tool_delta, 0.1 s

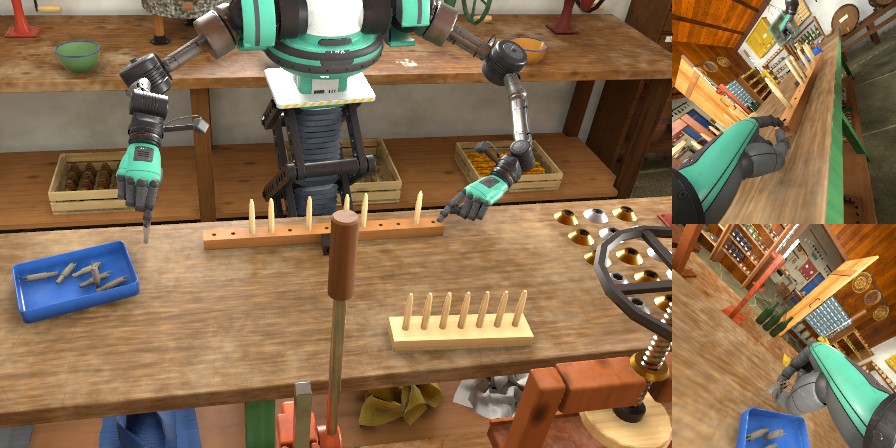R -316 739 1001, -9 95 -31, 18 -29 -94, 2, tips 15 33 124, 16 56 126, 7 45 64, -10 43 57, -22 41 52. L 351 909 1267, -31 92 -25, 70 40 59, 0, tips 32 -78 95, 30 -116 119, 5 -40 64, -10 -38 59, -22 -37 55. Base. Camera 913, 3 59 81, 100 -6 0

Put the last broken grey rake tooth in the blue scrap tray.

R446508512496495511498t500507498i501492497m500500500r500500500l500500500 L501513517492500500500t500500500i496538508m500500500r500500500l500500500 B500500500
